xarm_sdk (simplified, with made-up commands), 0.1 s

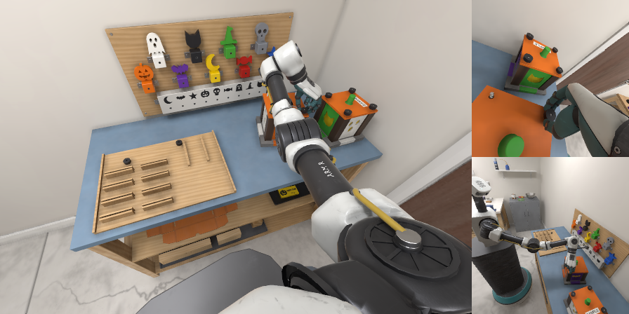R 496 -585 181, 0 0 -100, -61 -79 0, 17, tips 12 30 123, 24 59 125, 7 66 126, -10 43 56, -22 42 51. Base. Head -29 49. Camera 80 -45 641, 55 -31 -78, -48 -88 1
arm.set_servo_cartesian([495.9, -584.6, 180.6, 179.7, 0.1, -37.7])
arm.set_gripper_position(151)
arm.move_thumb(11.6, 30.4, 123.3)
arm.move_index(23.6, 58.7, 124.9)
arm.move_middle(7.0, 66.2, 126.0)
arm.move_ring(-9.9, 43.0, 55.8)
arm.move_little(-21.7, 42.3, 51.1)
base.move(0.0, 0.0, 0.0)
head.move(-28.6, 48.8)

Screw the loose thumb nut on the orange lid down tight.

arm.set_servo_cartesian([495.3, -584.1, 180.5, 180.0, 0.2, -37.9])
arm.set_gripper_position(20)
arm.move_thumb(23.8, 50.4, 116.3)
arm.move_index(21.6, 49.6, 121.3)
arm.move_middle(5.7, 50.0, 119.0)
arm.move_ring(-10.1, 43.3, 55.6)
arm.move_little(-20.9, 41.4, 50.9)
base.move(0.1, 0.1, 0.0)
head.move(-28.7, 48.6)
